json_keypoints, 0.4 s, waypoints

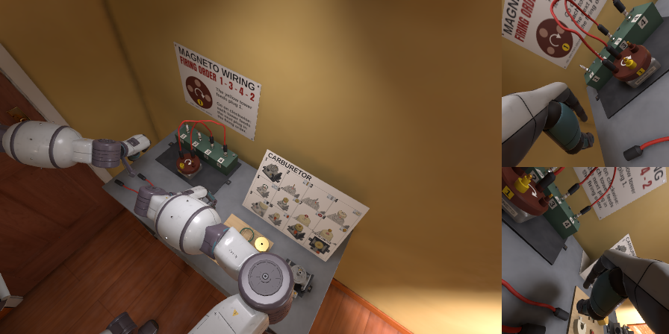R 640 95 95, 14 -46 -88, 99 2 15, 14, tips 21 34 154, 23 83 155, 9 54 93. L 599 497 129, -3 42 -91, -97 -24 -8, 14, tips 21 -34 153, 23 -83 155, 9 -54 93. Base. Camera 454 -230 953, 45 34 -83, 68 -73 8
{"right": {"points": [623.8, 149.9, 200.2, 623.5, 94.5, 92.3, 657.3, 95.1, 97.4], "thumb": [21.1, 33.9, 153.5], "index": [22.8, 82.5, 154.7], "middle": [8.7, 54.4, 92.6]}, "left": {"points": [602.2, 445.9, 237.6, 582.4, 492.6, 127.5, 615.5, 500.8, 130.4], "thumb": [21.2, -33.7, 153.0], "index": [23.0, -82.6, 154.6], "middle": [9.0, -54.0, 93.1]}, "base": [0.0, 0.0, 0.000]}

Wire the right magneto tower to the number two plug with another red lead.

{"right": {"points": [599.7, 153.8, 188.0, 599.2, 75.0, 95.9, 632.8, 80.5, 97.3], "thumb": [21.2, 33.9, 153.6], "index": [22.5, 82.6, 154.6], "middle": [8.7, 54.5, 92.0]}, "left": {"points": [558.9, 389.9, 188.6, 533.6, 463.6, 95.7, 567.5, 469.4, 97.5], "thumb": [21.2, -33.8, 153.0], "index": [23.4, -82.9, 155.1], "middle": [8.9, -54.3, 92.7]}}
